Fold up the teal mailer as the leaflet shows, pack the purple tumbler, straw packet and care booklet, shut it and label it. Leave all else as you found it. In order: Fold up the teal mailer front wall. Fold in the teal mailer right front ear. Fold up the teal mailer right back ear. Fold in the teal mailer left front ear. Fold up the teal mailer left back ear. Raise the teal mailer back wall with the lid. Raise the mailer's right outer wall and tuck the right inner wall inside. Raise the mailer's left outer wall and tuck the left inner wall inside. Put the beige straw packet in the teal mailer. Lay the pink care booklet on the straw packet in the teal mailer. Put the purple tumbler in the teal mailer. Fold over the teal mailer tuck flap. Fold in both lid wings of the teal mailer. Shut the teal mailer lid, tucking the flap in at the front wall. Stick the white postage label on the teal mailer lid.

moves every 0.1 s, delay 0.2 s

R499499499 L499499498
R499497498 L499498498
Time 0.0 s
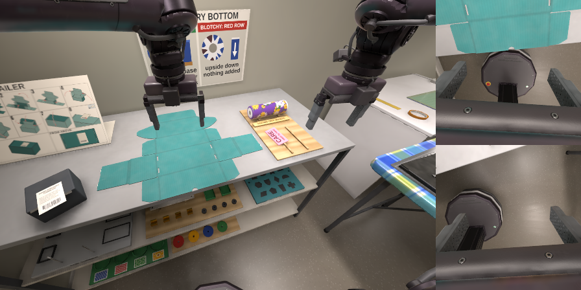C544 R581572338500600500599500514110e601499265 L478571337500600500599500514110e438498270 E493544

R499493498e498494503 L499494499e502496502
R499488499e499488503 L499488499e502489502
R499482499e499483503 L499483498e502484502
R499478498e498480503 L499478498e503481501
R499474498e496478502 L499474498e504479501
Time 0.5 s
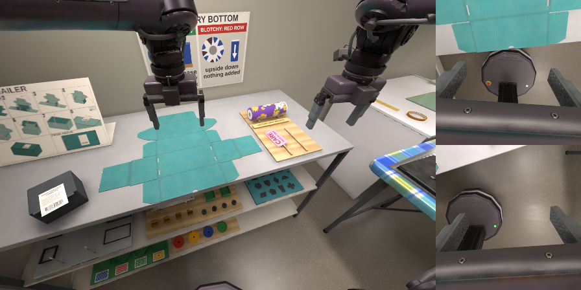C544 R581571338500600500599500514110e601500265 L478571337500600500599500514110e439499270 E493544

R499474498e496478502 L499475498e504480501
R499478499e497480503 L499478499e503481502
R499480499e498480504 L499480499e503481502
R499479499e498480503 L499480499e502481502
R499478499e498480503 L499479499e502481502
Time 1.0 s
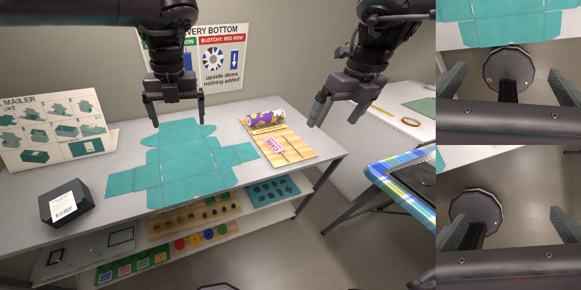C544 R581570338500600500599500514110e601498265 L478569337500600500599500514110e439498269 E493544

R499478499e498480503 L499479498e502481502
R499480498e499480503 L499481498e502482502
R499480498e499480503 L499480499e502482502
R499480499e499480503 L499480499e502481502
R499479499e498480503 L499479498e502481502
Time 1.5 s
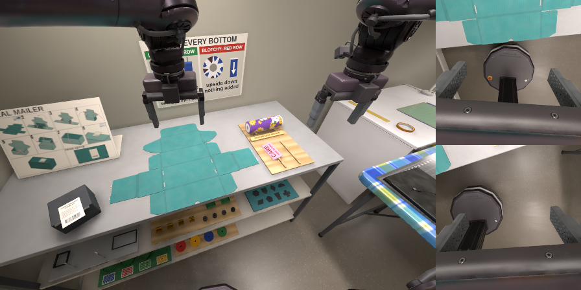C544 R581570338500600500599500514110e600498265 L478570337500600500599500514110e439498269 E493544

R499478498e498480503 L499479498e502481502
R499478498e498480503 L499479498e502481502
R499480498e498480503 L499480498e502481502
R499480498e498480503 L499480498e502481502
R499481499e499481504 L499482499e501482503
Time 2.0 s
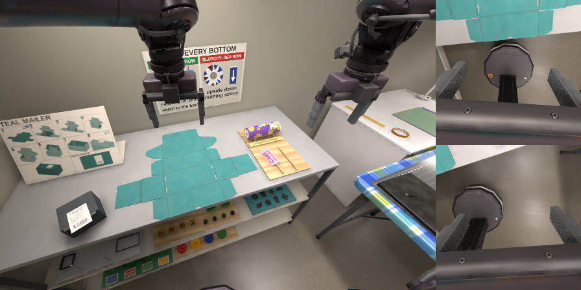C544 R581570338500600500599500514110e601498265 L478570337500600500599500514110e439498269 E493544

R499486499e501484505 L499487499e500484504
R499493498e500491504 L499493498e500491503
R499497498
hold
hold
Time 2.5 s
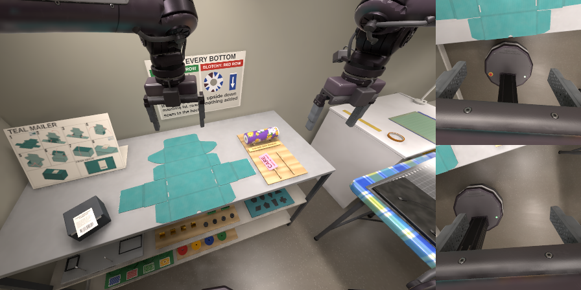C544 R581572338500600500599500514110e602499265 L478572337500600500599500514110e438499270 E493544

hold
hold
B505498504
B514495512
R499500501 B525491522
B534488529
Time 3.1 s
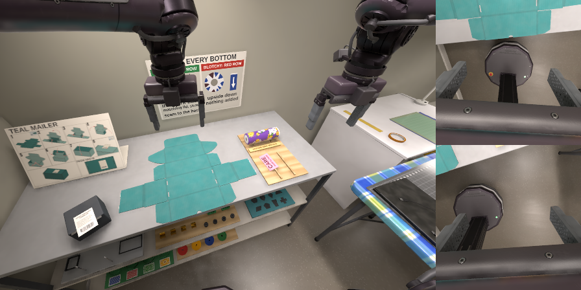C544 R581571339500600500599500514110e601499265 L478571337500600500599500514110e439499271 E493544

B539487533
B541486534
L498498497 B540487533
B535488530
B526491523
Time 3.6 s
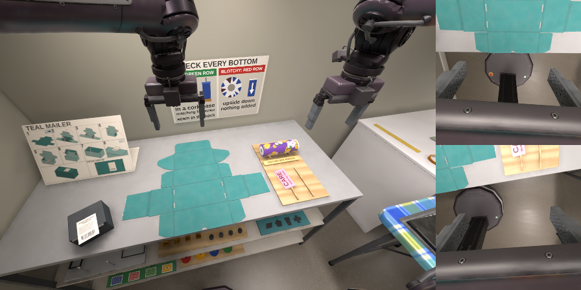C544 R581572339500600499599500514110e601499261 L478572337500600499599500514110e439499267 E493544

B516494515
B506498506
hold
hold
hold
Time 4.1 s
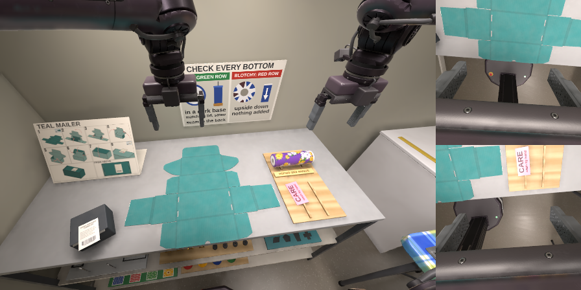C544 R581572337500600500599500514110e602499263 L478571336500600500599500514110e438498268 E493544

hold
hold
hold
hold
hold
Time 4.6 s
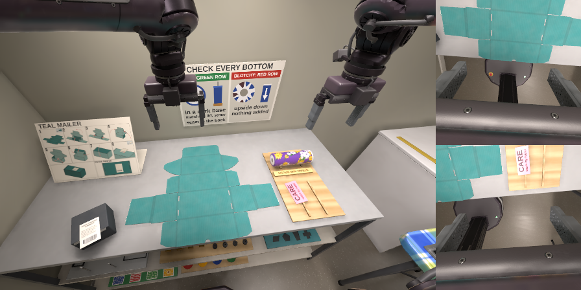C544 R581572339500600500599500514110e601499265 L478572337500600500599500514110e439498269 E493544

E501502
R499499498 L499500498 E510515
R499500500 E523534
E531545
E525537
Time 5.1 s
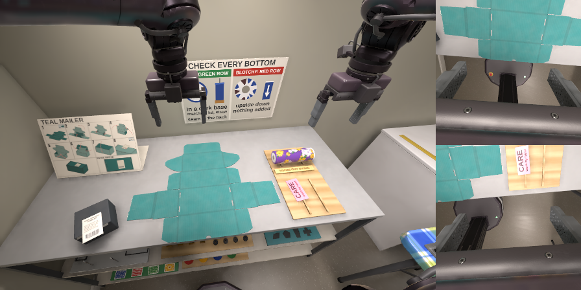C546 R583571337500600500599500512110e602498263 L480571338500600500599500512110e439498272 E494546

hold
hold
hold
hold
hold
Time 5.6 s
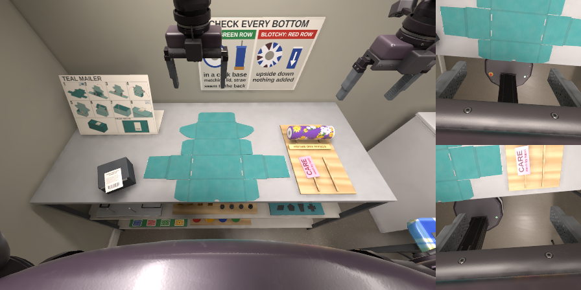C555 R594567330500600500600500501110e605495255 L492567341500600500600500501110e444494280 E500554

hold
R497509492505490504460e512505484 L497511485499507494460
R496518485510481508460e530516467 L496522470498514487460
R493520480512478510460 L495525463499517485460
R492521480513478511500 L495526463500517486500
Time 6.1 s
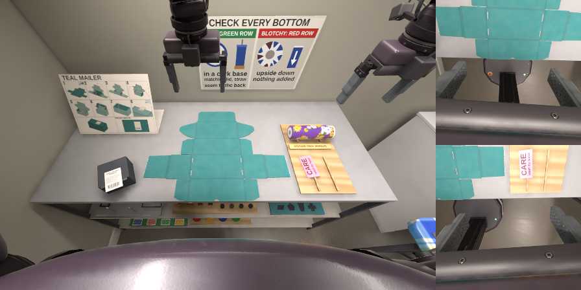C555 R594569329497600502600503507110e607495251 L492569339503600499600497497110e439495279 E500554

R492524481512479512500 L494531467501518487460
R491525482511480513460 L494533472503518488470e459524494
R489523484509484512460e524550478 L494531478504515491500e470519494
R488519485507487511460e513536480 L494526482504513494500e480515496
R488517484507489510460e505521479 L493524484504512495500e484514497
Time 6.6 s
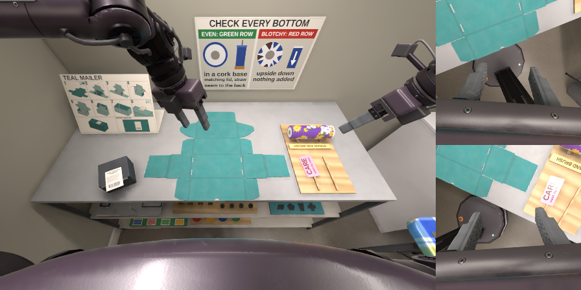C555 R590584319467593519584519552070e629520233 L489588321529596496588472461054e409507278 E500554

R485520482507490512460e499508475 L492528485505512496500e487514498
R482524481507490515460 L491532485506514497500e490514500
R478529480507490518460 L492536487507516498500e494514504
R472534480508490521467 L493541490509518499500e496516508
R466538483508491522500 L494546493510519501500e499522514
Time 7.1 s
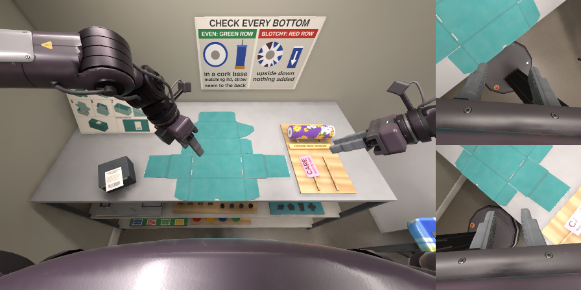C555 R582595311441578522564529571030e632530219 L486604313535593496572470438055e400515276 E500554

R461540489508494520500 L496548497509519504500e506525521
R459541497507495515500 L498548500508519506500e513525525
R458540505506495508500 L500547504508519507500e522519527
R458539513505495501500 L503546507507519508500
R459537521504493494500 L506544511506519510500e536520530
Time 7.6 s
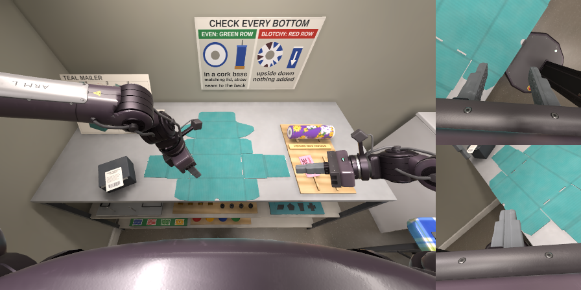C555 R562617305416550520541536583000e634538223 L484630311529596500546486412055e402527285 E500554

R462535528504491488500 L508544513505518511500e542525529
R465531533504488482500 L511542516503517512500
R469527535503486478500 L512539517501516512500
R475522534502485477500e469529569 L511536514500513509500
R479518532502485477500 L507533509501509506500e528529509
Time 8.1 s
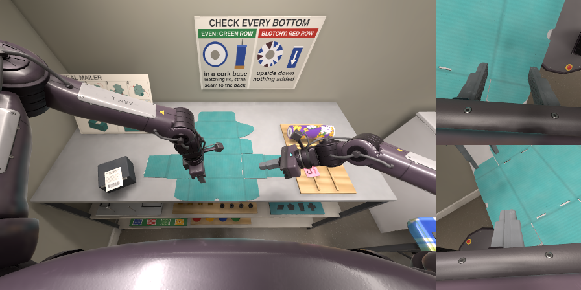C555 R542635318422561511532524591000e633563249 L488652318511599501516499401055e423538301 E500554

R482515530501484476500 L502528503501505503500e516528504
R484513526500485477500 L499524500e510521502
R488510522500488481500 L499518499e505519501
R492507518501490486500e461488537 L500512499e501516501
R495505511500493490500e470489526 L500509499e500514499
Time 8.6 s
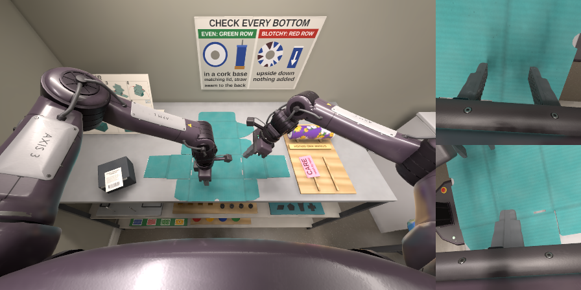C555 R531646335453588495511512599000e611572283 L492671322500600500501500400055e438551305 E500554

R496502508500495493500e476490518 L500507499e500512500
R496503506500496494500e479492515 L500507499e501512498
R497502506501497495500e482493512 L499506499e500511499
Re489496507 Le500507499
L499503499
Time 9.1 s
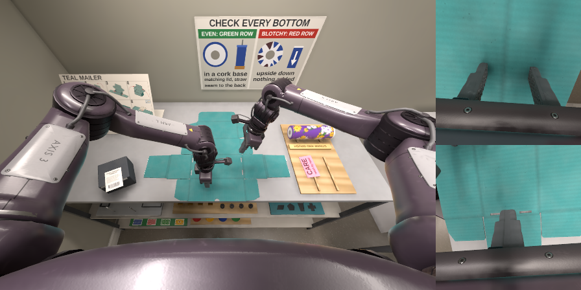C555 R528649343473596490499510599000e596566297 L492676322501600500501500400055e438558305 E500554

hold
hold
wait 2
R498499499
hold
hold
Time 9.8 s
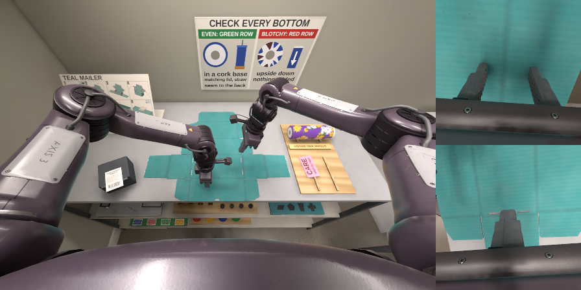C555 R528650344474596490499510600000e595566298 L493677322501600500501500400055e437559305 E500554

hold
L499503497e499509499
L499503489e495513498
L499503480500500500500e492512497
L499504475e495507498
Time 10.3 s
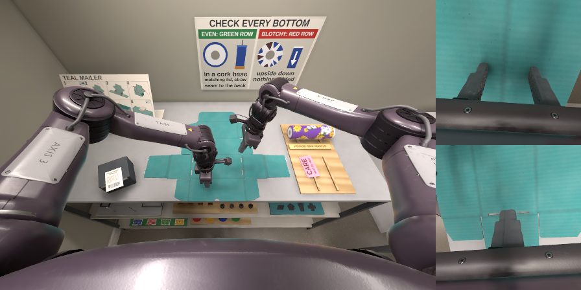C555 R528650344474596490499510599000e594566298 L492677322500600500501500400054e437560304 E500554

L499504477
R500499497 L499504479
R500502498 L499504482
R499516499e492500505 L499504488
R499531500e488504506 L498501492500500500500
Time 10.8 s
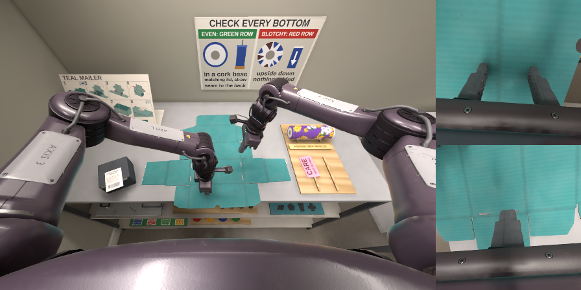C555 R528650343474596490499510600000e595566298 L493677313500600500501500400054e434562303 E500554

R499538500 L496490492502500500500
R500536499500500500500 L494479489505500500500
R500521498 L489484481511500500500
L484496474515500500500
R499499499 L482502470517500500500e494506497
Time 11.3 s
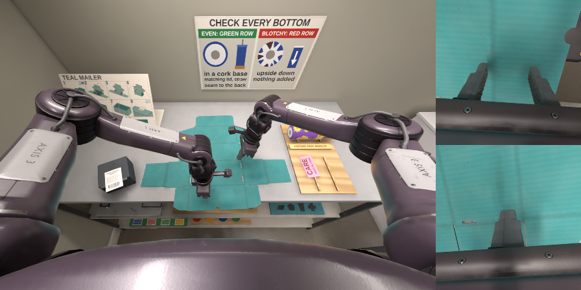C555 R528665344474596489499511599000e591570298 L491672309500600504501504400055e431560303 E500554

L483504469517500500500e495516496
L483504470517500500500e494526494
L483503473516500500500e494530491
L490501483510500500500e496521493
L497499494504500500500
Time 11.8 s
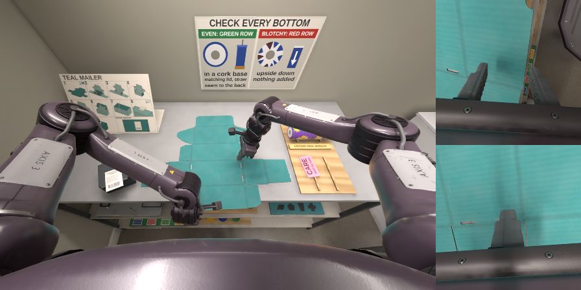C555 R528667344474596490499510599000e590571299 L481672292500593537501537407055e426566301 E500554

hold
hold
hold
hold
hold
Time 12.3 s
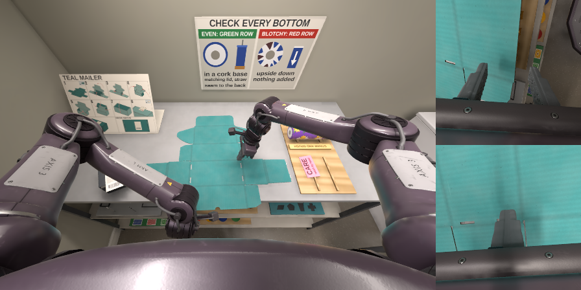C555 R528667344474596490499510599000e590571299 L480673289500591542501542409055e425572299 E500554

L500499498
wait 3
R487503499500499501500 L500502501
R475507500500499502500 L501504503500499500500
R470509501500499502500 L500505503
R471508502500499502500 L500505503500499500500
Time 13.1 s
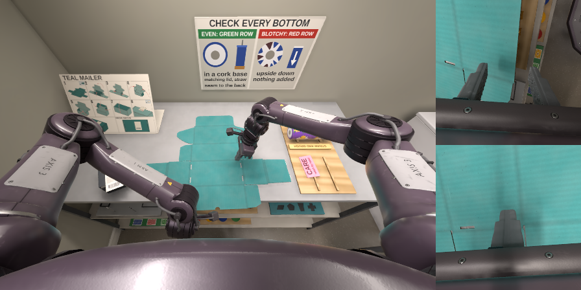C555 R526668344474596490498510599000e588571299 L480673290500591542501542409055e425572299 E500554

R476508501500499502500 L501505503500499500500
R482509500 L502505503500499500500e496503498
R490510499501499501500 L501505503500499500500e493505496
R497509499 L501505503e493504497
R500509499 L501504505501499500500
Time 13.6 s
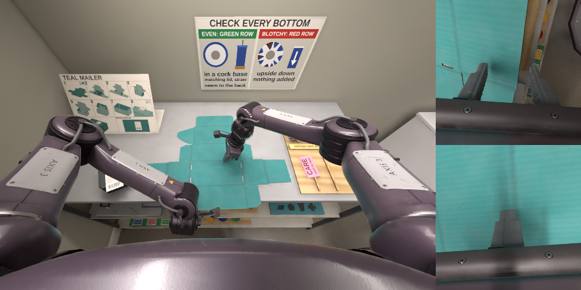C555 R511674345471595489496511599000e577576301 L481677292499591542503542409055e425573298 E500554

R500508498 L501501506
R500507498 L501500506
L500497507
L499484508
L499470508e492486501
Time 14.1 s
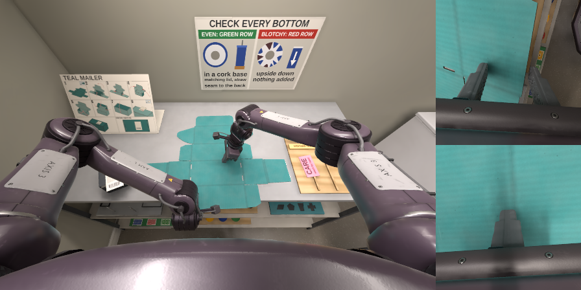C555 R511676346470595489495510599000e574577302 L481678296498590543504543410055e423574299 E500554

L500465512e493481503
R501508497499500500500 L501466518
L500468525
L500472530500499500500
R501509494 L500479533496499500500
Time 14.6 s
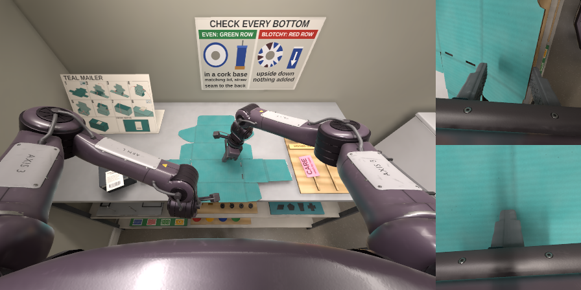C555 R511676347469595490496510599000e574577303 L480663302498591542503542409056e420567299 E500554

L499487534491499500500
L498494534487500499500e490486496
L499499533484500499500e499490500
L499504532483500499500
L499509531484500499500
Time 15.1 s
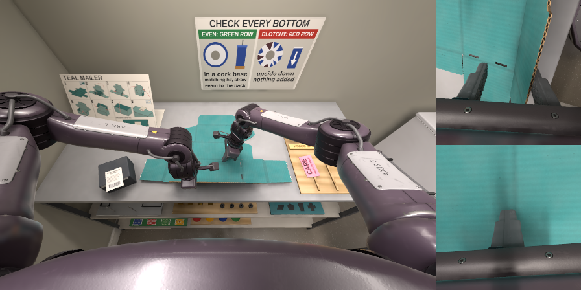C555 R511676347469595490496510599000e574577302 L479655319499596526504526404055e414557298 E500554

L499513531486499500500
L499517529490499500500
L498522526495500500500
L498525522
L499522516
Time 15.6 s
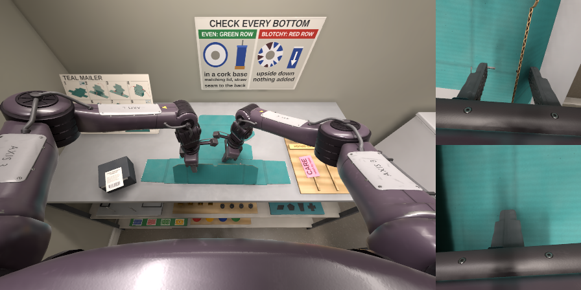C555 R511676347469595490496510599000e574577302 L479661333500600501505501400055e421559300 E500554

L499521510
L498523510
L498524509
L498523507
hold
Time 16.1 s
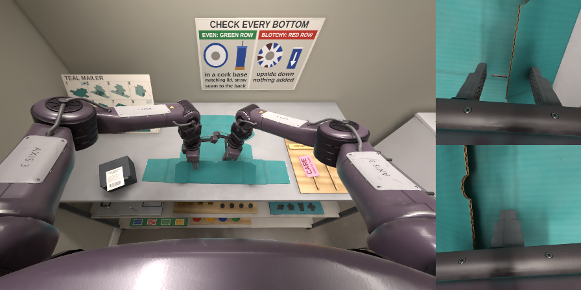C554 R511676348469595491496508600000e574578304 L479668341501600496504496400057e428564304 E500554

hold
hold
hold
hold
hold
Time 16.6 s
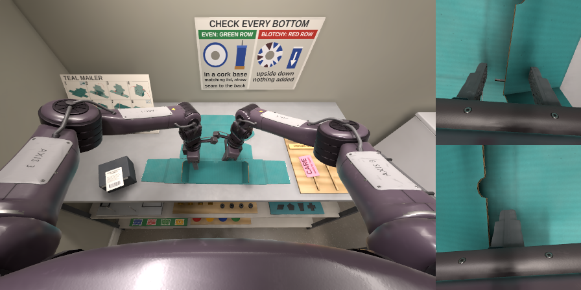C555 R511676347469595490495509599000e574577303 L479671342501600497504497400056e429565303 E500554

hold
hold
hold
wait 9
L498506500
L499494491e492494499
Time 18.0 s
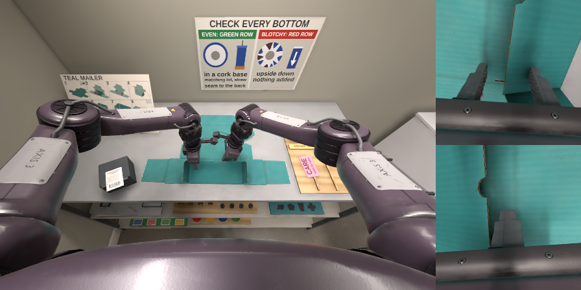C555 R511676347469595490495509599000e574577303 L479671342500600498504498400055e429565303 E500554

L499481482e485487498
L499474474503500500500e480485496
L501472471505500500500
L503479468505500500500
L506489465503500500500
